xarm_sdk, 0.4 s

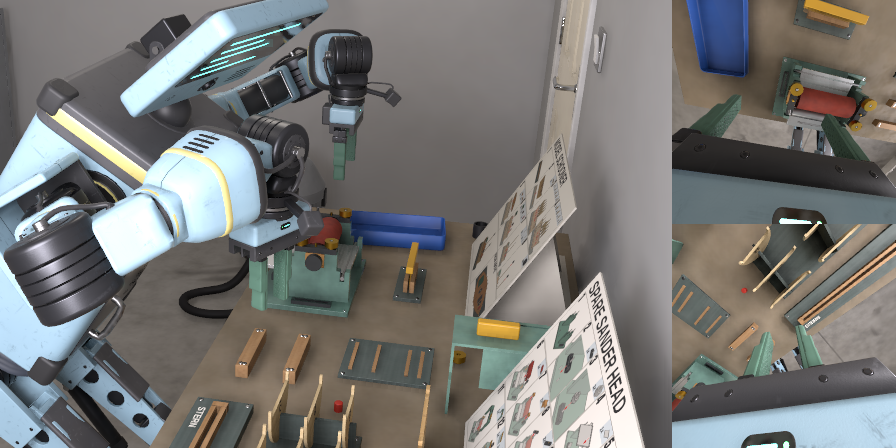R 382 -283 207, 0 0 -100, -47 -88 0, 32. L 386 281 211, 0 0 -100, 0 -100 0, 110. Base. Camera 637 -1321 752, -15 91 -38, 98 18 4
right.set_servo_cartesian([382.5, -283.4, 207.2, -179.9, -0.2, -27.9])
right.set_gripper_position(248)
left.set_servo_cartesian([385.7, 281.1, 210.8, 179.9, -0.1, 0.0])
left.set_gripper_position(850)
base.move(0.0, 0.0, 0.0)

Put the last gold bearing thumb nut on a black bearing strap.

right.set_servo_cartesian([382.4, -283.6, 207.1, -179.9, -0.2, -27.9])
left.set_servo_cartesian([385.7, 280.9, 210.9, 179.9, -0.1, 0.0])
base.move(16.5, -61.4, 0.0)
